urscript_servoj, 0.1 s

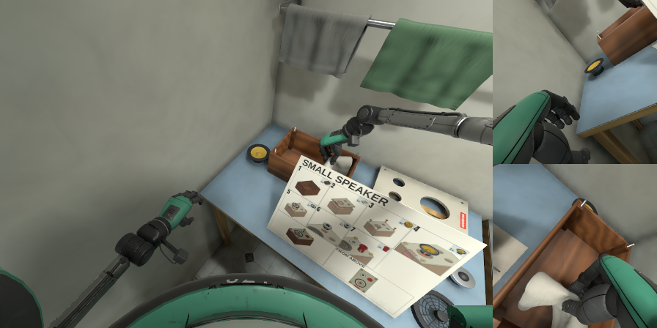R joints 85 47 -115 64 117 -46 -47, 536 -321 134, -16 -21 -96, 58 77 -27, 3, tips 17 33 126, 20 53 126, 2 50 126, -12 47 121, -27 49 109. L joints -31 33 -12 118 13 -16 8, 356 169 84, 38 -15 -91, -84 35 -41, 45, tips 15 -17 124, 21 -77 126, 4 -77 125, -12 -77 121, -27 -79 109. Torso joints 392. Base. Head 0 50. Camera 83 -11 668, 63 1 -77, 0 -100 -1
servoj([1.4752, 0.8118, -2.0037, 1.1231, 2.0354, -0.8014, -0.8217]) # right
rq_move(246) # right
set_thumb([0.017, 0.033, 0.126]) # right
set_index([0.020, 0.053, 0.126]) # right
set_middle([0.002, 0.050, 0.126]) # right
set_ring([-0.012, 0.047, 0.121]) # right
set_little([-0.027, 0.049, 0.109]) # right
servoj([-0.5415, 0.5806, -0.2061, 2.0522, 0.2353, -0.2864, 0.1385]) # left
rq_move(135) # left
set_thumb([0.015, -0.017, 0.124]) # left
set_index([0.021, -0.077, 0.126]) # left
set_middle([0.004, -0.077, 0.125]) # left
set_ring([-0.012, -0.077, 0.121]) # left
set_little([-0.027, -0.079, 0.109]) # left
set_torso([0.392])
set_base([0.000, 0.000, 0.0000])
set_head([-0.0015, 0.8720])

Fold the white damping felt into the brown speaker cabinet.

servoj([1.4486, 0.7652, -1.9929, 1.0748, 2.0413, -0.7952, -0.8218]) # right
rq_move(255) # right
set_thumb([0.019, 0.068, 0.111]) # right
set_index([0.019, 0.033, 0.118]) # right
set_middle([0.005, 0.039, 0.121]) # right
set_thumb([0.015, -0.016, 0.124]) # left
set_middle([0.004, -0.078, 0.125]) # left
set_base([0.000, 0.000, -0.0002])
